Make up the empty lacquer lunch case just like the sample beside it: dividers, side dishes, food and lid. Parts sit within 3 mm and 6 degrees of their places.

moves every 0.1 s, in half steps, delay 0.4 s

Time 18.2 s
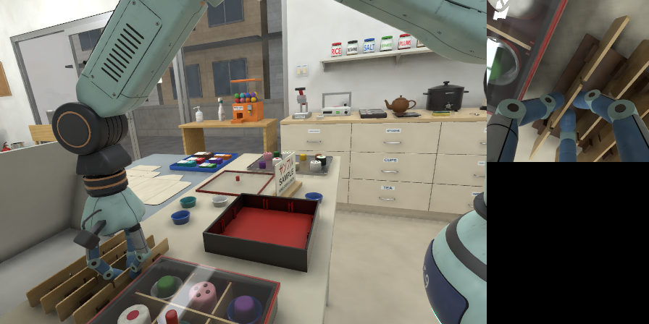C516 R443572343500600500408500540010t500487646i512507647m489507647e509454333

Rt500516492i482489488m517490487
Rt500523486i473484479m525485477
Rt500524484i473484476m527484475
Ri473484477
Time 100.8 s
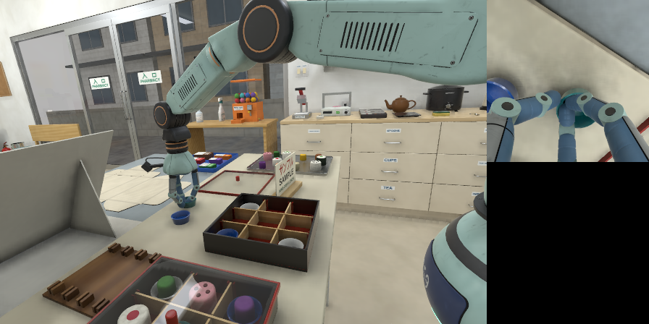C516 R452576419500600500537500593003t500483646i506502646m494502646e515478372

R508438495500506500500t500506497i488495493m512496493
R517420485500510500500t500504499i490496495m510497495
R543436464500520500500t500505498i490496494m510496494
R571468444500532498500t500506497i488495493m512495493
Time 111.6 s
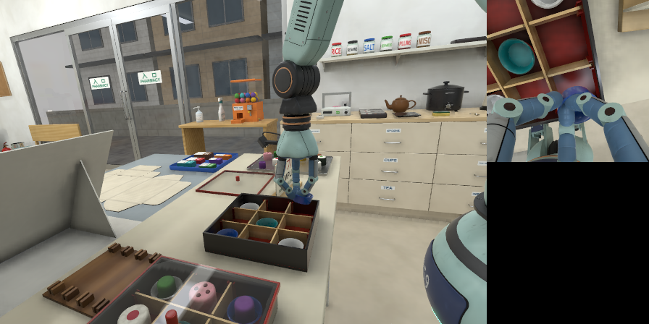C516 R527562386500600500592500538002t500485646i506502647m495501646e552422353

R500510500
hold
R500500500
hold
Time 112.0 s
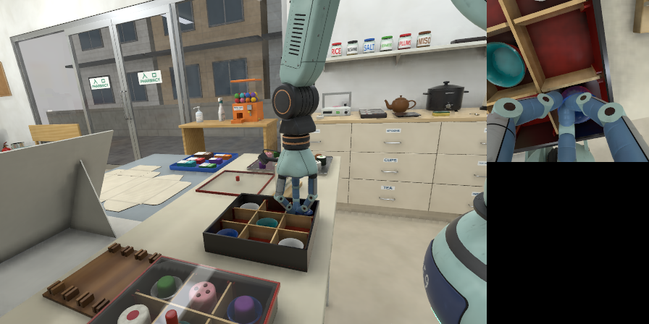C516 R527571386500600500592500538002t500485646i506502647m495501646e546428359

Rt500495500i501503500m498503500
Rt500496499
Rt500496499
Rt500494500
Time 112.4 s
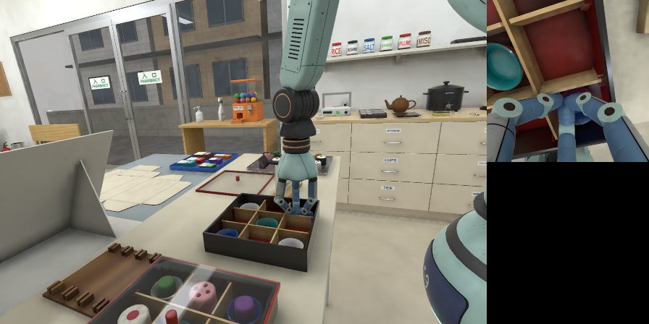C516 R527573386500600500592500538002t500485646i506501647m495501646e546429360

Rt500494502
Rt500493503
Rt500496504
Rt500498503
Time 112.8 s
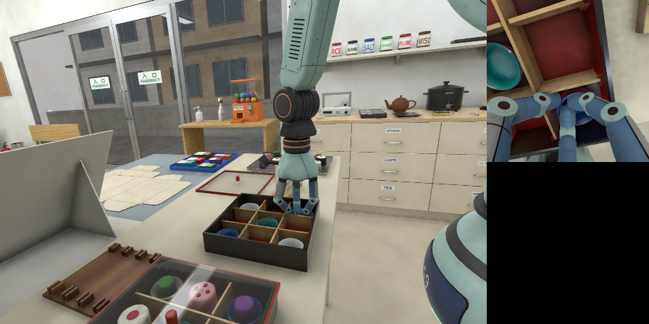C516 R527573386500600500592500538007t500482644i507504647m493504647e546429360

R498502498t500499503
Rt500498502
Rt500497502
Rt500495501
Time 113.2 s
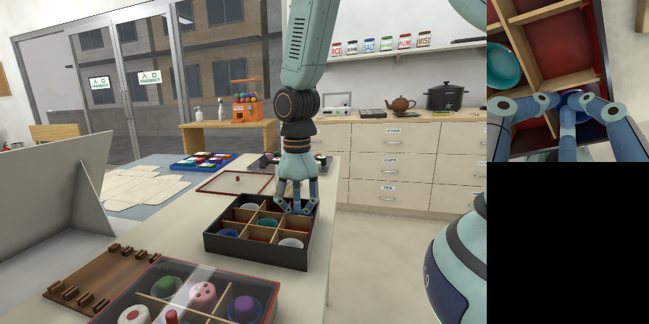C516 R527572386500600500592500538008t500481645i507504647m492504647e546429360

Rt500495500
R500498498t500496499
R500476498t500495499
R498448498
R500420500t500499501
R503406506t500501501
R514408529500506500500
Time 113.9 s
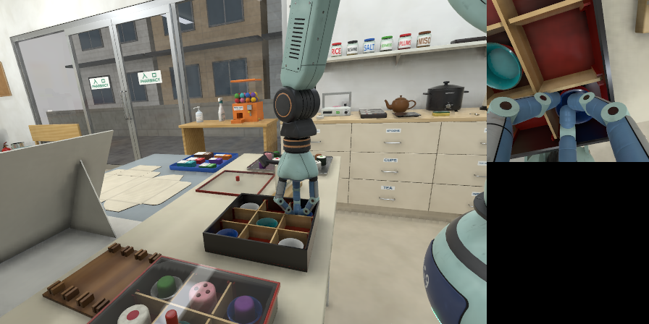C516 R527572386500600500592500538008t500481645i507504647m492504647e546429359

R525426554498512500500
R537458579498516498500t500501501
R544488592500516498500
R548498598500516500500
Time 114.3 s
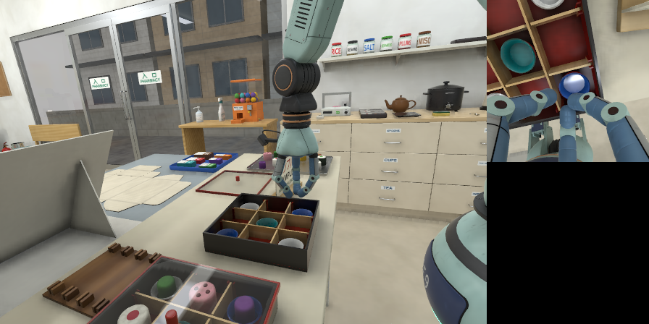C516 R527556386500600501592500538010t500478646i507504647m492504647e555420349

R548500598500516500500
R550502599500516498500
R548502598502514498500
R548502598502514498500
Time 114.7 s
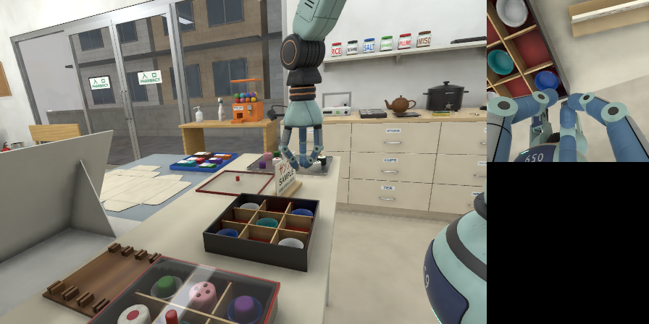C516 R535546401500600500596500528009t500479647i507504647m492504647e562418351

R548500596502516500500
R548500598502516500500
R548502598502516498500
R548502596502514498500
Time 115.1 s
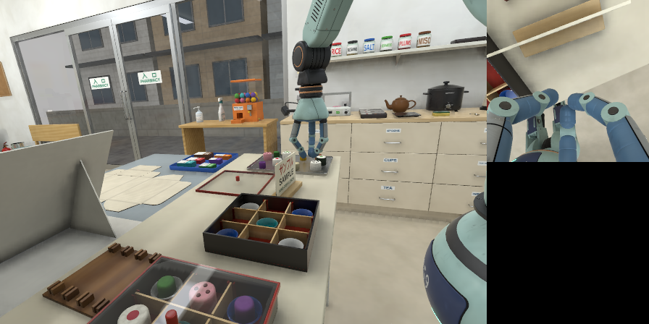C516 R545546423500600499599500517009t500479647i507504647m492504647e564423363

R548500596502514500500
R548500596502516500500
R548502598502516500500
R548502596502516500500
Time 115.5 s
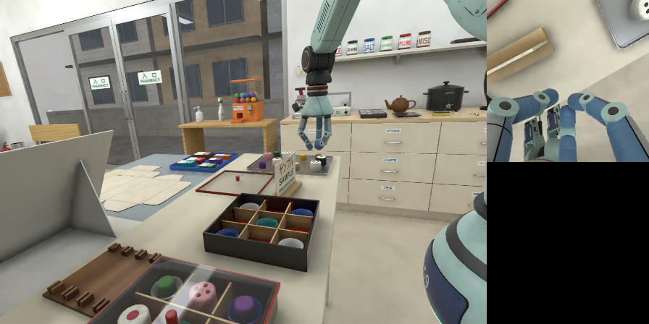C516 R556546445500600499600500505009t500479647i507504647m492504647e568431377

R548500596502516498500
R548500596502514498500
R546506596502514500500
R539532580502516500500
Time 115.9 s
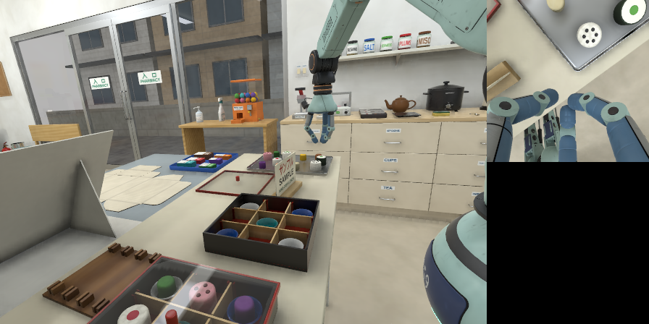C516 R566546466500600499600500493009t500479647i507504647m492504647e573443390

R529558561502514500500
R515566535502508500500
R503556512
R498530500
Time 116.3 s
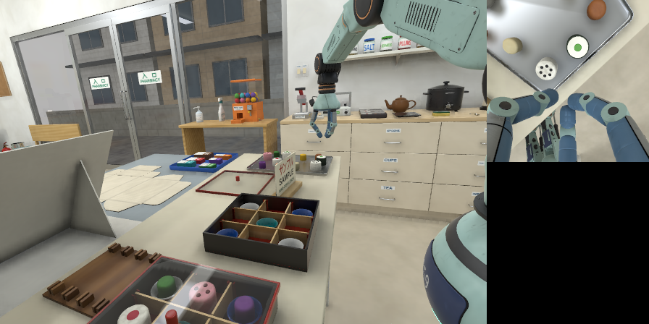C516 R577546487500600500598500482009t500479647i507504647m492504647e580462403

R498512498
hold
hold
Rt500496499i498499499m502499499
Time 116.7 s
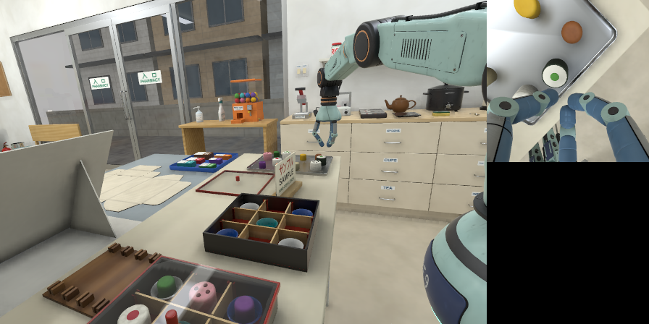C516 R581559495500600500597500475009t500479647i507504647m492504647e583480410

Rt500494500i498499498
Rt500493501
Rt500492501
Rt500492501
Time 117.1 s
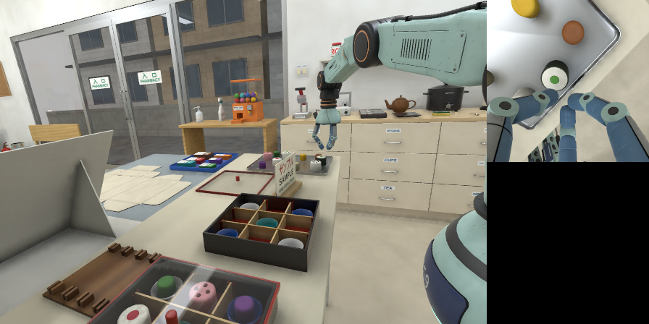C516 R581560495500600500597500475009t500479647i507504647m492504647e583480410

Rt500493500
Rt500492500
Rt500492500
Rt500492500
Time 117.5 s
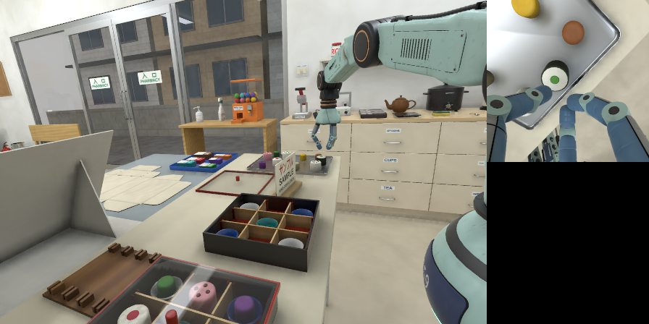C516 R581560495500600500597500475014t500470647i507504646m493504646e583480410

Rt500492500
Rt500492500
Rt500492499
R500502500500502500500t500494499
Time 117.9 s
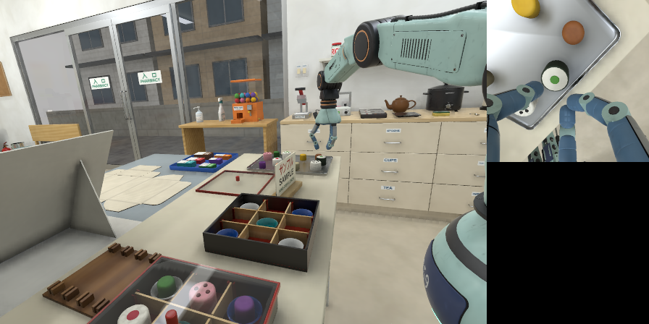C516 R581560495500600500597500475021t500460648i507504646m493504646e583480410

R502516500498510500500
R502532500498518500500
R502540500500518500500
R500540500502512500500
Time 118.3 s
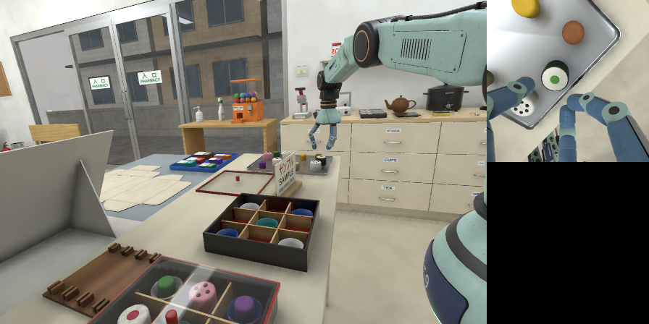C516 R581560495500600500597500475028t500450647i507504646m493504646e583480410

R500532500
R500522500500502500500
R500512500
hold
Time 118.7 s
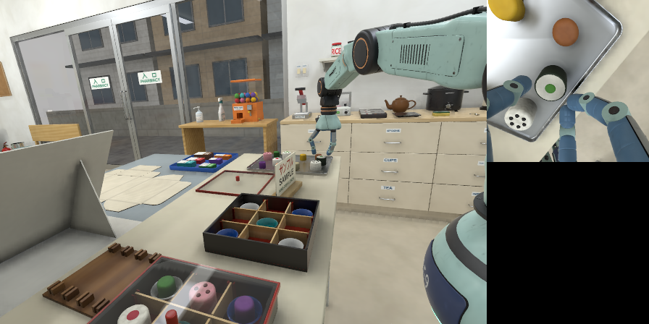C516 R581567495500600500593500464029t500448647i507504646m493504646e583484411

hold
Rt500505500i497499501m504498500
hold
Rt500505500i497498500
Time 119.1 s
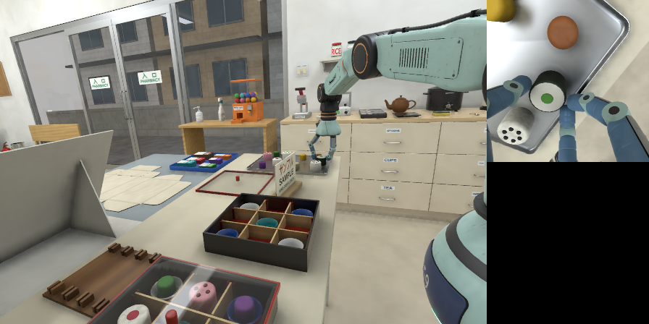C516 R581571495500600500593500463029t500448647i507504646m493504646e583486411

Rt500501500i497498498m504498498
Rt500505499i492496495m508496495
Rt500509499i488494492m512494492
Rm512494492
R500496500t500510499i487494492m513494492
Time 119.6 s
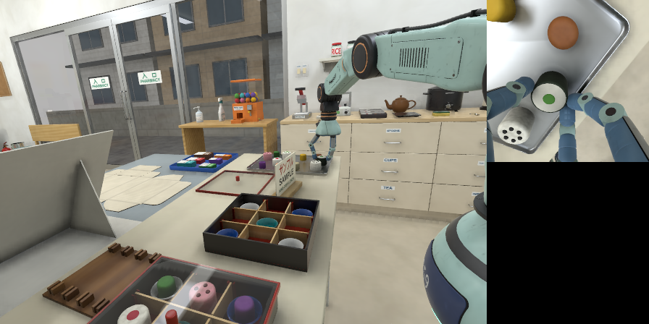C516 R581571495500600500593500463026t500451647i507503648m493503648e583486411

R500482500
R500466500
R500440500
R500416500
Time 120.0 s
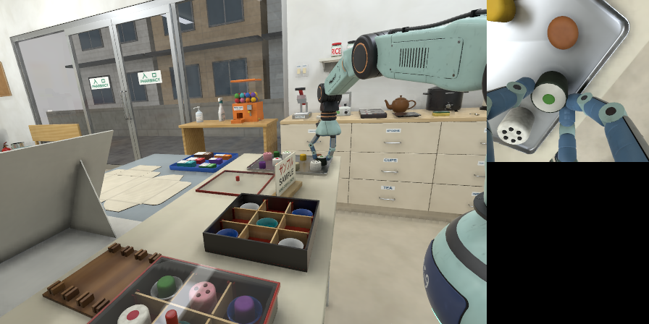C516 R581571495500600500593500463024t500452647i506502647m495502647e583486411

R498404496500498500500
R493400489500496500500
R479420464500492500500
R463442435498488500500
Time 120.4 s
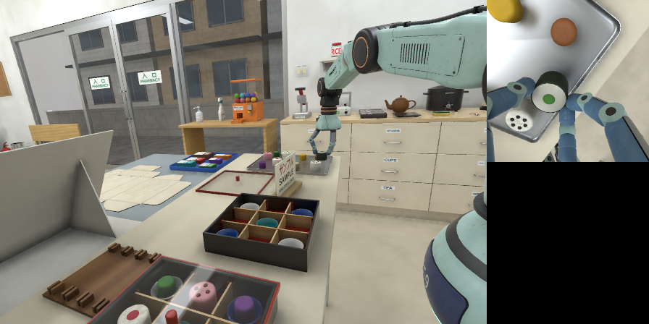C516 R581563495500600500593500463024t500452647i506502647m495502647e583482410

R453470418498486500500
R449490411500486500500
R448498407500486500500
R448498407498484500500
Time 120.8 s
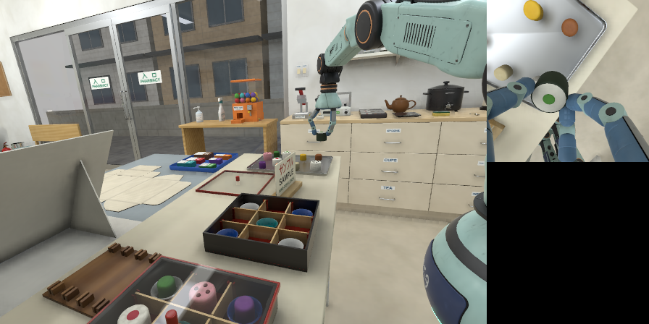C516 R579544492500600501594501466024t500452647i506502647m495502647e581467405

R448500409498484500500
R448500409498486500500
R448500409498486500500
R448500409498486500500
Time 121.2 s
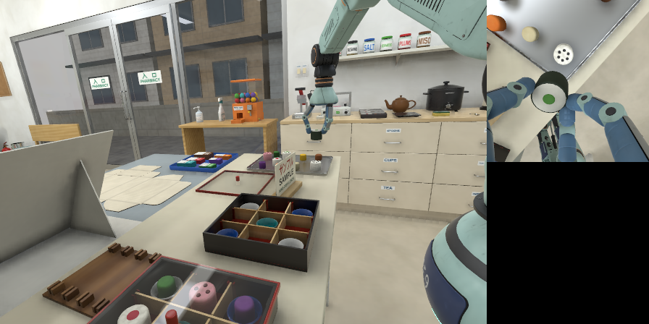C516 R568540473500600501597500476024t500452647i506502647m495502647e574444392

R450500409498486500500
R450498409498484500500
R448498409498484502500
R447500411498486502500
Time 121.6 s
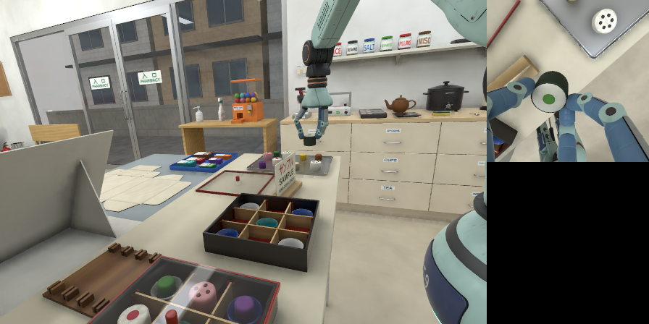C516 R557540452500600501599500488024t500452647i506502647m495502647e568432378

R448500409498486500500
R448500409498486500500
R448500409500486500500
R448500407498484500500
